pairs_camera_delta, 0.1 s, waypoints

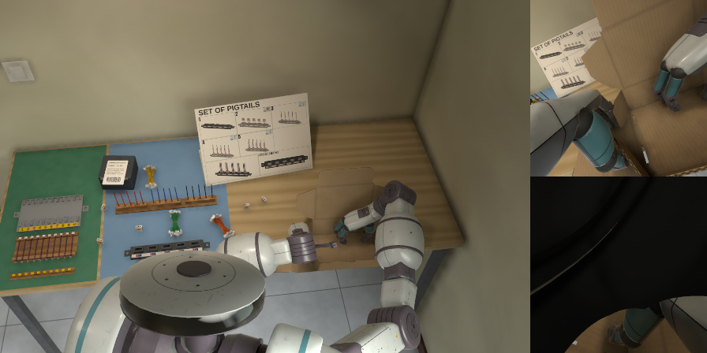R 309 218 1865, -1 63 78, -100 -1 -1, 48, tips 21 23 153, 29 92 154, 6 92 154. L 133 250 1826, 14 60 79, 23 76 -61, 52, tips 20 -21 153, 30 -93 155, 6 -94 154. Base. Camera 2403, 1 -63 -78

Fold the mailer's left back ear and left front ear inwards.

R: position x=+0 y=+9 z=+10 rotation rx=-0.2 ry=+0.1 rz=+0.4 grip=-2 thumb thumb_x=+0 thumb_y=+1 thumb_z=+0 index index_x=+0 index_y=+0 index_z=+0 middle middle_x=+0 middle_y=+0 middle_z=+0 | L: position x=+16 y=-7 z=+7 rotation rx=+0.0 ry=+2.9 rz=+2.6 grip=-1 thumb thumb_x=+1 thumb_y=-2 thumb_z=+1 index index_x=+0 index_y=+1 index_z=-1 middle middle_x=+0 middle_y=+1 middle_z=+0 | base forward=+0 left=+0 turn_left=+0.0
